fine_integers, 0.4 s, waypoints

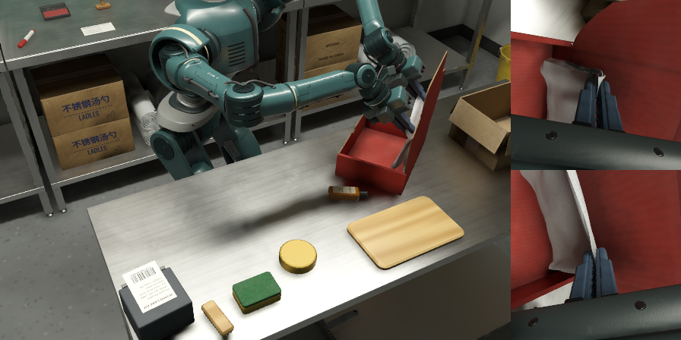R 640 -77 183, 63 28 -72, 75 0 66, 3. L 632 86 183, 64 22 -74, 76 -7 64, 4. Base. Camera 794 -1239 994, -35 67 -65, 89 46 0
63975,-7711,18289,17808,19838,9753,346,63234,8592,18280,18654,18920,9240,393,0,0,0

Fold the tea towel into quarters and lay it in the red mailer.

64025,-7779,13605,18021,19989,9622,518,63326,8595,13605,18822,19049,9041,573,-1,-1,3
